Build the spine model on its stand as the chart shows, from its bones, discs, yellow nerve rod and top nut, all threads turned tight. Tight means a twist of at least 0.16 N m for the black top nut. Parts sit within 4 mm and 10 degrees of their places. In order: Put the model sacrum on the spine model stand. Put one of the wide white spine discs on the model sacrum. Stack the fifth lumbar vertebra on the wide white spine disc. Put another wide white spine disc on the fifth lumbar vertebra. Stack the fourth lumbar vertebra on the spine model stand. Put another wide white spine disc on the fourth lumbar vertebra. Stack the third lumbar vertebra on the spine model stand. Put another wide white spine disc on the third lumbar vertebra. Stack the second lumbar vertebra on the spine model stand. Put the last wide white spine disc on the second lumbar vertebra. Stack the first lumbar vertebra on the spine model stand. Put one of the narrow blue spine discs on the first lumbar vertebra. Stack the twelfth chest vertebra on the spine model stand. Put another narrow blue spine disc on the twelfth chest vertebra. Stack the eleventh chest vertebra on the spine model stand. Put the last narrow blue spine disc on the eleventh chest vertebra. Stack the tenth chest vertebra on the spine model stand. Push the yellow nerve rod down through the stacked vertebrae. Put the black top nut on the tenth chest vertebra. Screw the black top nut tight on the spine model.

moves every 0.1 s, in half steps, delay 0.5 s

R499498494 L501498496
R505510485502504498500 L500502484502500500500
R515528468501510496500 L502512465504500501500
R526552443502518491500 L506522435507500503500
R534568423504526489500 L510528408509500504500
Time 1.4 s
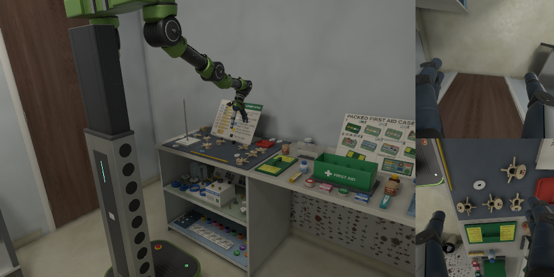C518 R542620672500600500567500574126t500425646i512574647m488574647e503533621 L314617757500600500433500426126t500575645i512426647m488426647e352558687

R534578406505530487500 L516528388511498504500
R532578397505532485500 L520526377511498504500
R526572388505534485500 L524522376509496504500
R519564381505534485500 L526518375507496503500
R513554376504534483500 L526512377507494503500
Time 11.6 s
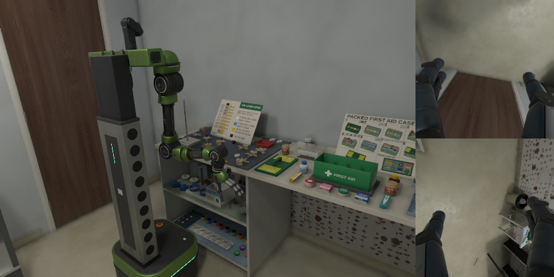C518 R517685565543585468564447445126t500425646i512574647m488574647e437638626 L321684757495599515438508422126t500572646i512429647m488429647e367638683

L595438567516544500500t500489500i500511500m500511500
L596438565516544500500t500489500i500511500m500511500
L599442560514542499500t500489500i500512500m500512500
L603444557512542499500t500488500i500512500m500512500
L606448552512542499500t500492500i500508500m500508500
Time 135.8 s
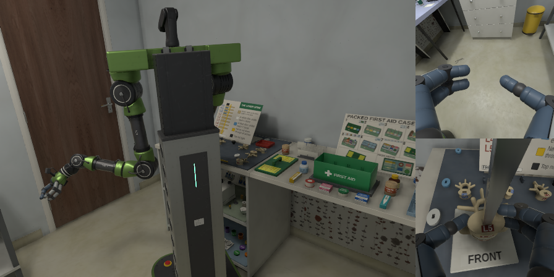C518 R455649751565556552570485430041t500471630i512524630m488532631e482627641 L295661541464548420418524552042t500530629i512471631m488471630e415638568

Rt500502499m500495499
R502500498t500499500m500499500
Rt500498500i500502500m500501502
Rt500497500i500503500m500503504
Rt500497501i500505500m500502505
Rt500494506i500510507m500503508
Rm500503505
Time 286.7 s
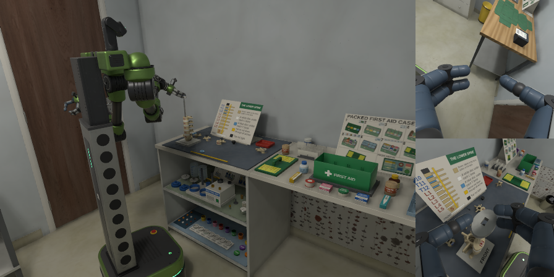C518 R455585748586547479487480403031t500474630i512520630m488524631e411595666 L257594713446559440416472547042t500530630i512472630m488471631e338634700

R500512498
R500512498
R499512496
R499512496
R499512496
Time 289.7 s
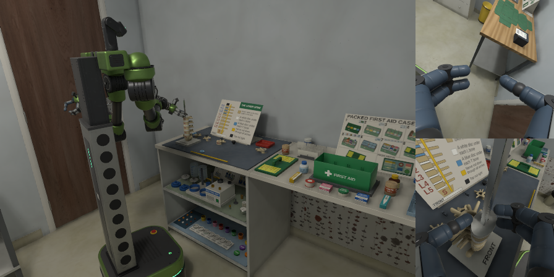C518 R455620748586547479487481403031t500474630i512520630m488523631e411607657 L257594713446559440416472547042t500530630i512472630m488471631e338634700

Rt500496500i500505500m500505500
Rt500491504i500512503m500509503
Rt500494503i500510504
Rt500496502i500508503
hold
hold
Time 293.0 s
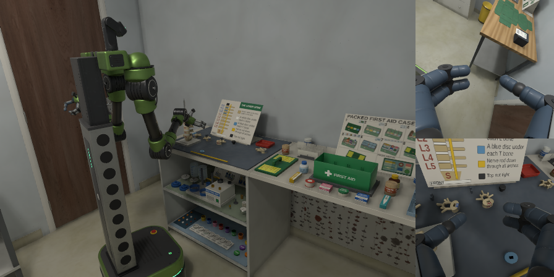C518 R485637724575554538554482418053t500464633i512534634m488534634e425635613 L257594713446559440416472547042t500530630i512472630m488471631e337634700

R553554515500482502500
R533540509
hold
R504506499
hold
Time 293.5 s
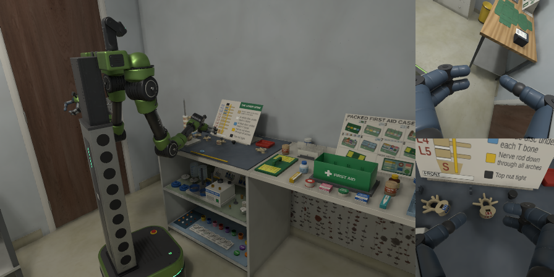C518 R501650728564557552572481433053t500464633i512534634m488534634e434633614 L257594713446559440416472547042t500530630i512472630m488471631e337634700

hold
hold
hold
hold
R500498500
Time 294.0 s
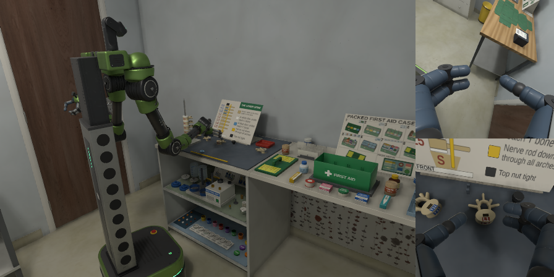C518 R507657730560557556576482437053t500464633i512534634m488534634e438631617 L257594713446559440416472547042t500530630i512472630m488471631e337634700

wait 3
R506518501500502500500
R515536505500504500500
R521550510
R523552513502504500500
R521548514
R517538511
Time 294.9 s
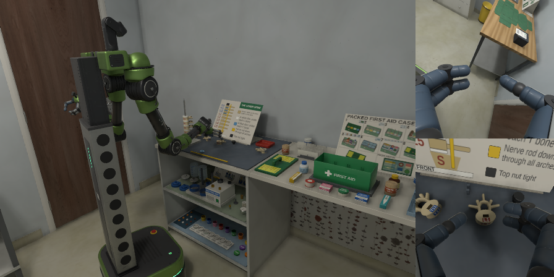C518 R507657730560557556576482437053t500464633i512534634m488534634e438631617 L257594713446559440416472547042t500530630i512472630m488471631e337634700

R512528508
R507518505500500500500
R504510501
R502504500
hold
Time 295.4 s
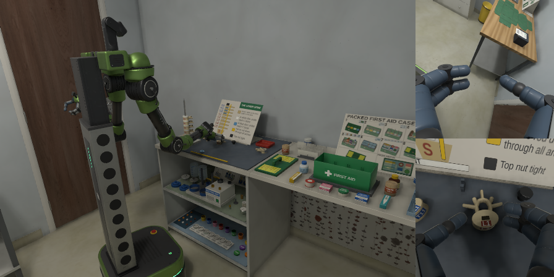C518 R511667733562557554574482435053t500464633i512534634m488534634e440630620 L257594713446559440416472547042t500530630i512472630m488471631e337634700

hold
hold
Rt500508496i500492497m500492497
Rt500512496i500488497m500488497
hold
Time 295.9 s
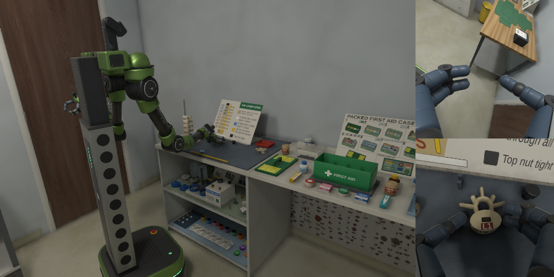C518 R513670734562557554574482435053t500464633i512534634m488534634e442628622 L257594713446559440416472547042t500530630i512472630m488471631e337634700

Rt500503498i500498498m500498498
Rt500503498i500500499m500497498
Rt500505497i500499499m500494497
Ri500498499
Rt500506498i500497499m500493498
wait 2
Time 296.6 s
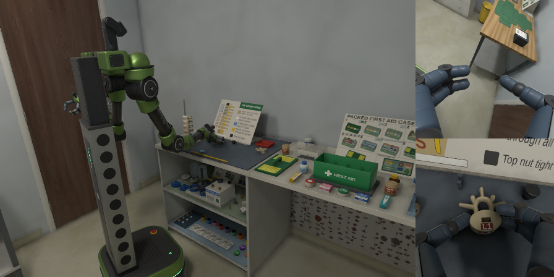C518 R513670734562557554574482435036t500472630i512524631m488528632e442628622 L257594713446559440416472547042t500530630i512472630m488471631e337634700

R500490498m500492497
R500480498
R498458500
R497436503500498502500
R489410513501498504500
R480392523501496506500
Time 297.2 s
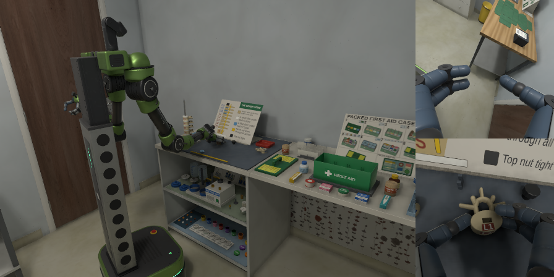C518 R513670734562557554574482435034t500474629i512522629m488529631e442628622 L257594713446559440416472547042t500530630i512472630m488471631e337634700

R469382534499496506500
R460382540498496509500
R453384547498496509500
R452388552496498509500
R452394562493500506500
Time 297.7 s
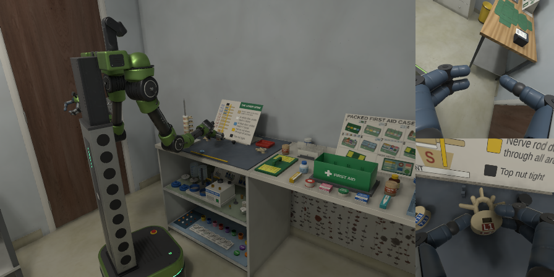C518 R512663735561557555574483435034t500474629i512522629m488528631e442628622 L257594713446559440416472547042t500530630i512472630m488471631e337634700

R452398570491504506500
R451400574489506505500
R448400569489508505500
R445394547490508508500
R441388519492508512500
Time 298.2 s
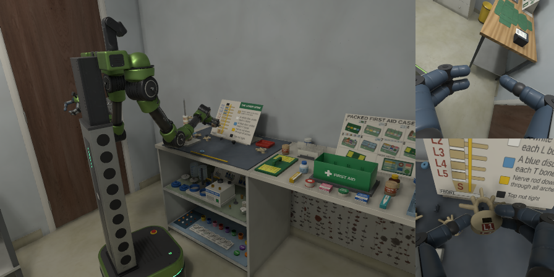C518 R504638744556562556577486438034t500474629i512522629m488528631e444624631 L257594713446559440416472547042t500530630i512472630m488471631e337634700

R439386491497508513500t500504499
R436388469499506513500
R432396454500504510500
R427402449500504508500
R417410449502504502500
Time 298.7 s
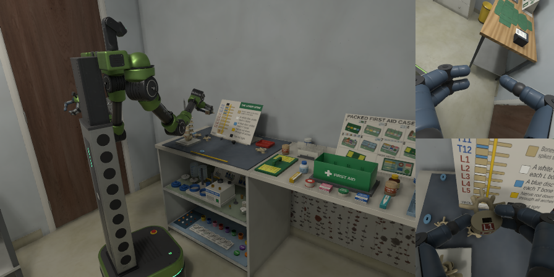C518 R494617759555568548575485436034t500474629i512522629m488528631e444611648 L257594713446559440416472548042t500530630i512472630m488471631e337634700

R408416457505502493500
R395430472508502482500
R391444487511502475500
R402472499512500473500
R423496505511500475500
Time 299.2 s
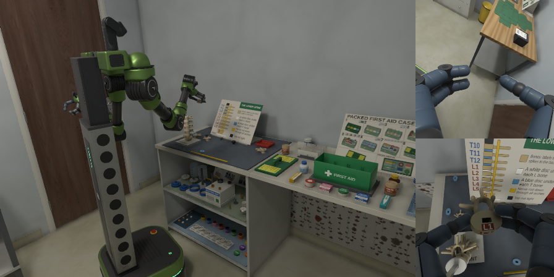C518 R480595754551573545573490433035t500474629i512522629m488528631e442607653 L257594713446559440416472547042t500530630i512472630m488471631e337634700

R454512504
R478516501504500491500
hold
R498506498
hold
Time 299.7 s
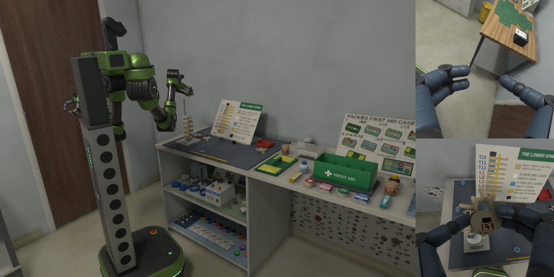C518 R460581749560563549571486431035t500474629i512522629m488528631e429609655 L257594713446559440416472547042t500530630i512472630m488471631e337634700

hold
hold
R499498496
hold
hold
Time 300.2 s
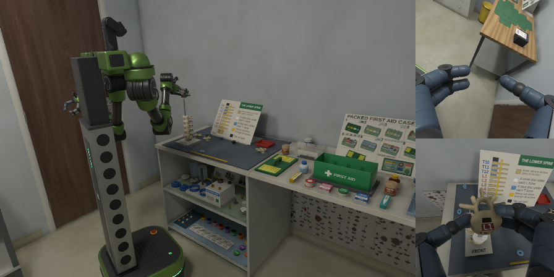C518 R454583750565557551570482431035t500474629i512522629m488528631e424612652 L257594713446559440416472547042t500530630i512472630m488471631e338634700

R499498494
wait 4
R502502498502502498500
R502504500503502493500
R500506498
R498506498
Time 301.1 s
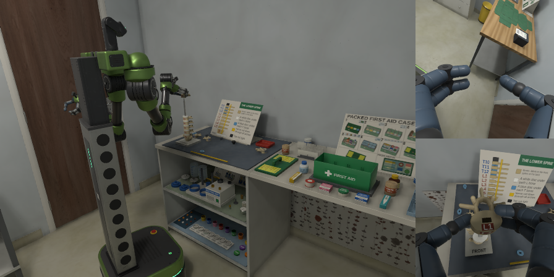C518 R454583750565557551570482431035t500474629i512522629m488528631e424612652 L257594713446559440416472547042t500530630i512472630m488471631e337634700

R499508496
R499510496500502500500
R499512496t500504499m500491496
R500512498
R500512498
R500514498
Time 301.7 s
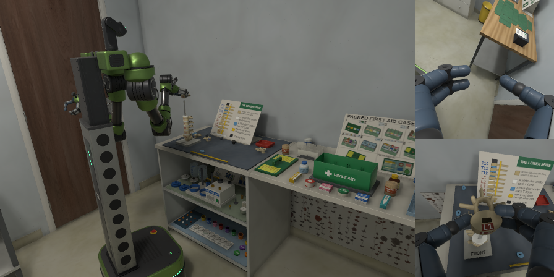C518 R454584750566555551569481430035t500474629i512522629m488528631e424613651 L257594713446559440416472547042t500530630i512472630m488471631e337634700

R499514496
R499512496
R499510496
R499508496
R499506496
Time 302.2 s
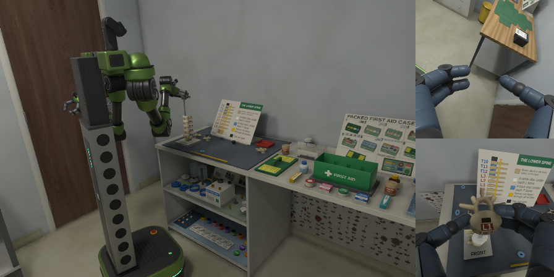C518 R454587750567555550568481429035t500473629i512522629m488528630e423614650 L257594713446559440416472547042t500530630i512472630m488471631e337634700

hold
hold
hold
R499516496
R499536496
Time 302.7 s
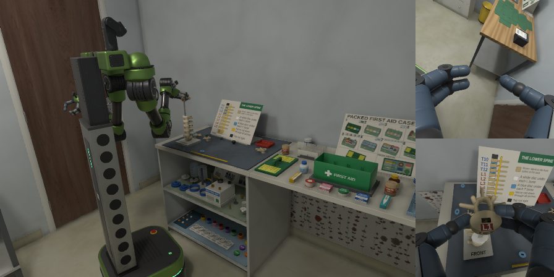C518 R455590750567555550568481429035t500473630i512522629m488528630e423616648 L257594713446559440416472547042t500530630i512472630m488471631e337634700

R499564496
R499584496
R499594496
R499594496
R499580496
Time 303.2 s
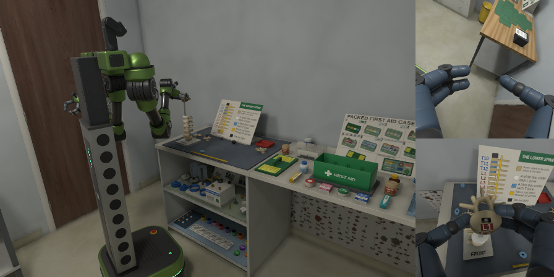C518 R455592750567555550568481429035t500473630i512522629m488528630e423616647 L257594713446559440416472547042t500530630i512472630m488471631e337634700

R499560496
R499540496
R499524496
hold
R499504496
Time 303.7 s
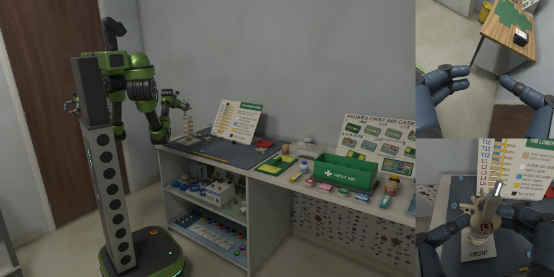C518 R455608750567555550568481429035t500473630i512522629m488528630e422623639 L257594713446559440416472547042t500530630i512472630m488471631e337634700

hold
Rm500493498
hold
hold
Rt500503499m500496499
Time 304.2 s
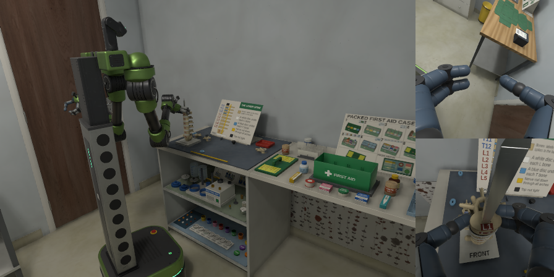C518 R455617750567555550568481429035t500473630i512522629m488528630e422625635 L257594713446559440416472547042t500530630i512472630m488471631e337634700

Rt500499500m500499500
Rt500498500i500502500m500501500
Rt500497500i500503500m500503500
Rt500496500i500505500m500504500
Rt500495502i500508502m500506504
Rt500496501i500508502m500503501
Ri500506502m500501500
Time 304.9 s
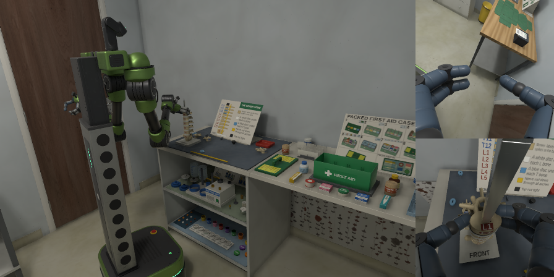C518 R455617750567555550568481429036t500472630i512522629m488528631e422625635 L257594713446559440416472547042t500530630i512472630m488471631e337634700

hold
hold
R497494495
R492488492
R479476478498500502500
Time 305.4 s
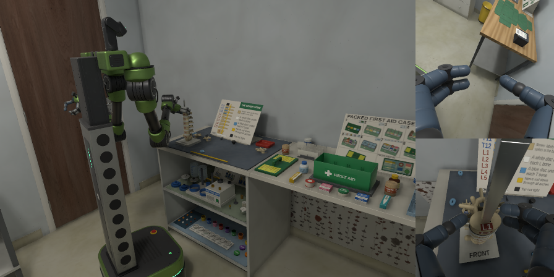C518 R455617750567555550568481429049t500466631i512531631m488534633e422625635 L257594713446559440416472547042t500530630i512472630m488471631e337634700

R464462459497500505500
R467472442492500510500
R488502429484500520500
R514534423478502530500
R534556425473502537500
R546566430471502537500
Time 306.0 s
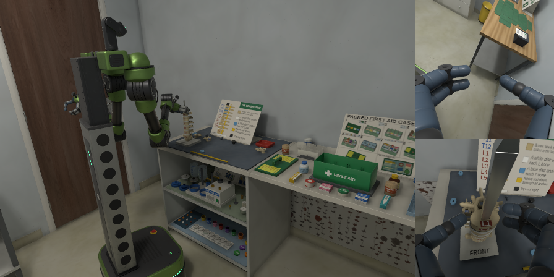C518 R453615748567556550568481429050t500466631i512532632m488533632e422625635 L257594713446559440416472547042t500530630i512472630m488471631e337634700

R554568437471504537500
R558568440471504537500
R565570441471506537500
R569570433471506537500
R567572424473504537500
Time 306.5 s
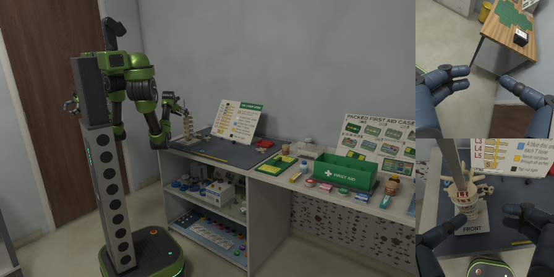C518 R452619734555572541571485431050t500466631i512532632m488533632e423627631 L257594713446559440416472547042t500530630i512472630m488471631e337634700

R563570414475502536500
R558568409475502536500
R555566408476504538500
R556564410474504539500
R549566424477504534500
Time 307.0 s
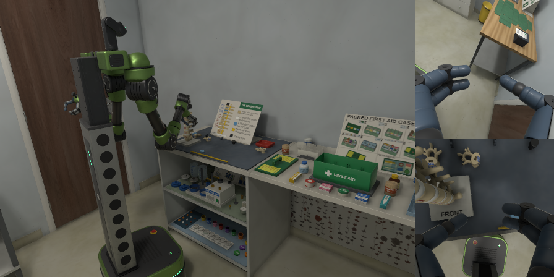C518 R465634721534591523572490432050t500466631i512532632m488533632e432628628 L257594713446559440416472547042t500530630i512472630m488471631e337634700

R537570445482502522500
R521560467490500512500
R508538482
R502516491498500502500
hold
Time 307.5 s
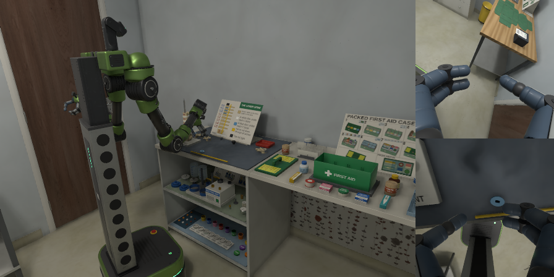C518 R476649702508599506573498431050t500466631i512532632m488533632e440629622 L257594713446559440416472547042t500530630i512472630m488471631e337634700

hold
hold
hold
hold
hold
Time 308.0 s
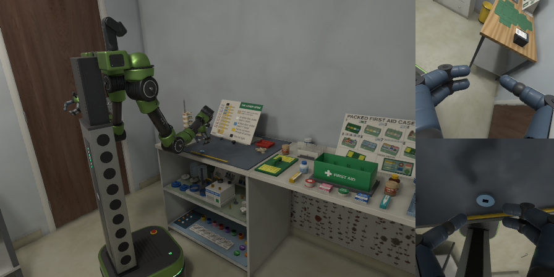C518 R480659697500600500572500431050t500466631i512532632m488533632e442629619 L257594713446559440416472547042t500530630i512472630m488471631e337634700

R500498500
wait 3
R497518497t500504499i500497499m500497499
R497540497t500503499i500499499m500498499
R497558497500498500500t500503499i500498499m500497499
R499562496t500501499m500499499
R500556498i500499500m500499500
R500546498m500499500
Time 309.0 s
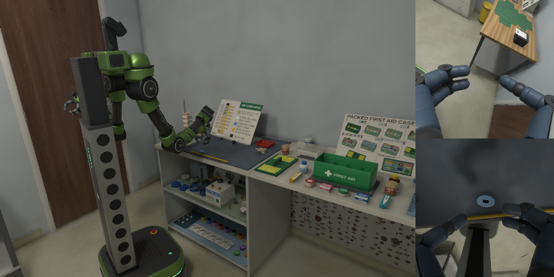C518 R480659697500600500572500431050t500466631i512532632m488533632e443629620 L257594713446559440416472547042t500530630i512472630m488471631e337634700

R500534498
R500524498502500500500
hold
hold
hold
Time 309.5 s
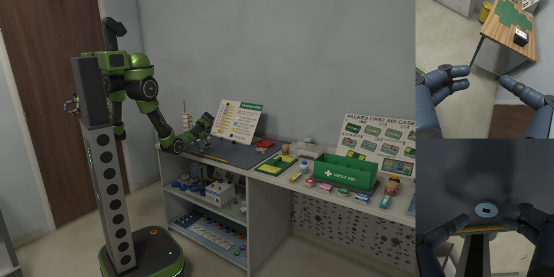C518 R480670697500600499573500432044t500469629i512530631m488530631e441630618 L257594713446559440416472547042t500530630i512472630m488471631e337634700

Rt500504501i500496500m500496500
Rt500510501i500490500m500495500
Ri500495500m500495500
Rt500505500i500495500m500495500
Rt500501499i500499499m500499499
Rt500503498i500497499m500497499
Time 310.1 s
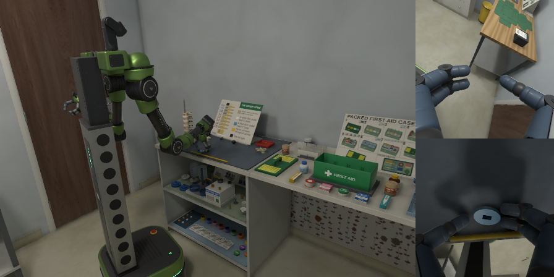C518 R480674697500600500573500432044t500469629i512530631m488530631e441631617 L257594713446559440416472547042t500530630i512472630m488471631e337634700

hold
Rt500504498
hold
hold
R499494496
R499482496
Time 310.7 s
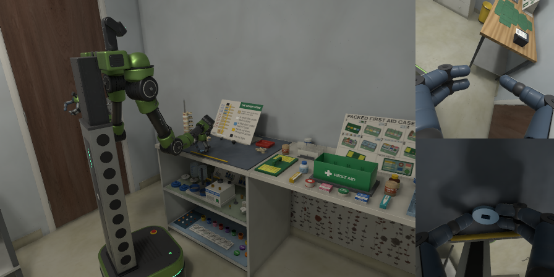C518 R480674697500600500573500432033t500474630i512523630m488525631e441631617 L257594713446559440416472547042t500530630i512472630m488471631e337634700

R502460500500502500500
R505444503500506500500
R520448514500516500500
R536464525500530500500
R548486532500540500500
R555500535500544500500
R557502536500546498500
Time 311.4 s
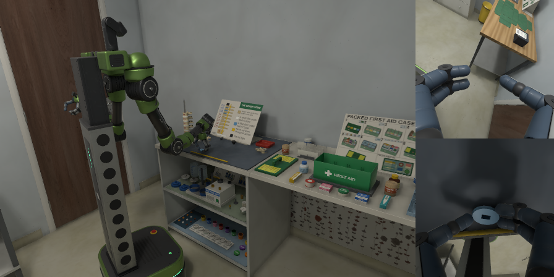C518 R480670697500600500572500431032t500475629i512523631m488525631e441631617 L257594713446559440416472547042t500530630i512472630m488471631e337634700

R557502536500546498500
R557504536502546498500
R557508536502546500500
R557504534502546500500
R554496533502546498500
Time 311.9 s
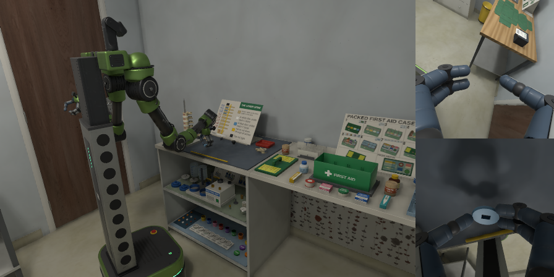C518 R487665702500600500557500418032t500475629i512523631m488525631e445628621 L257594713446559440416472547042t500530630i512472630m488471631e337634700

R547504528503540497500
R536518523502534498500
R523530513502522500500
R511534506
R504528501
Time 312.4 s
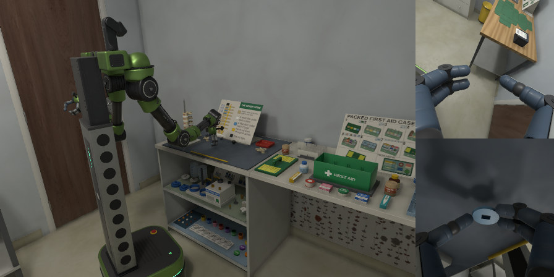C518 R500667711499600499524499403032t500475629i512523631m488525631e450623627 L257594713446559440416472547042t500530630i512472630m488471631e337634700

R502520498502502498500
R499512496
hold
hold
hold
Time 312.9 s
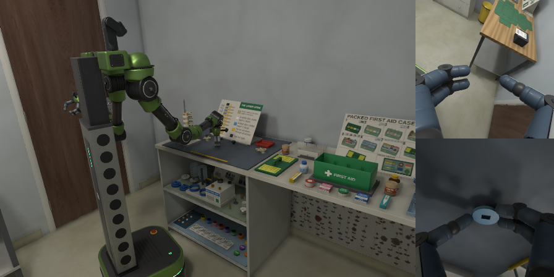C518 R506671715500600500505500400032t500475629i512523631m488525631e453620630 L257594713446559440416472547042t500530630i512472630m488471631e337634700

Rt500502500m500498499 L521502520498508498500t500497500i500503500m500503500
R500498498t500501500i500499500m500499500 L541506546496514499500t500497499i500502500m500502499
Rt500499500i500501500m500501500 L566508574496524499500t500497500i500502500m500503500
Rt500498500i500502500m500502500 L581508588494528499500t500498499i500501500m500502499
R500490498t500497500i500504500m500504500 L591508595493534497500t500500501i500500501m500500501
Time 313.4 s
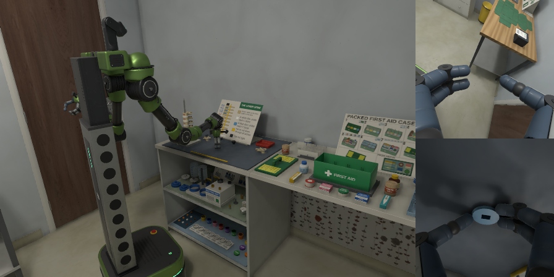C518 R507674715501600500504500400032t500475629i512523631m488525631e453620630 L257594713446559440416472547042t500530630i512472630m488471631e337634700

R499478496t500496500i500505500m500505500 L595506596493536497500i500501500m500501500
R498454490502504502500t500496500i500506500 L599506593495536497500
R497440478507508503500i500504500m500502500 L600504590496538499500
R492452455513518505500 L602504590496538499500
R486476429518528506500 L604502588496540499500t500500499
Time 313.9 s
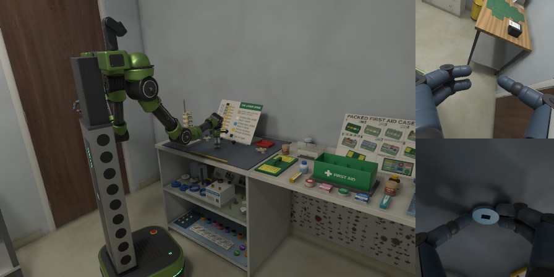C518 R507674715501600500504500400036t500473629i512524631m488527631e453620630 L268595726439557446424474559036t500527629i512474630m488474630e343635700

R485496403522534507500 L607500585498540498500
R487502388522538505500 L609500582498540498500
R497496376517536504500 L612498580498540498500
R507486374511534502500 L613498577498540498500
R517478373504528501500 L615498575498542498500
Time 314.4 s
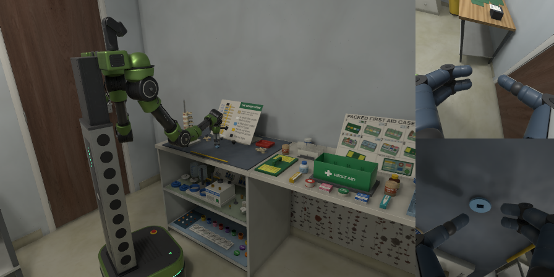C518 R506666712500600504500504400045t500469629i512530631m488531631e451623627 L287596744427556460440477577036t500527630i512474630m488474631e352636701

R525474374498524498500 L618496570498542498500
R531474374493520497500 L621494565498542500500
R533478374489518496500 L622494561498540500500
R533482372487518497500 L623494557500540500500
R531490372487518497500 L625492554500540498500
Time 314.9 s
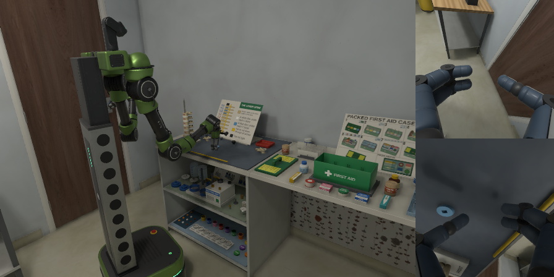C518 R505664690499598518475517405045t500469629i512530631m488531631e439634607 L309596762419555481465480591036t500527629i512474630m488474631e358636702

R527500371489518498500 L628490549500540498500
R520512370491516498500 L629490545500540500500
R513526372495516497500 L630488539500540500500
R505540376497518497500 L631488534500540500500
R494554382499520496500 L632486530502538500500
